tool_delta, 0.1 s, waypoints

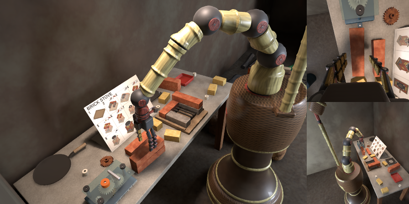R -105 816 768, 0 100 0, -73 0 69, 78. Base. Camera 949, -5 59 80, 100 9 0

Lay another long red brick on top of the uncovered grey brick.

R503500525500500501500 B500499500
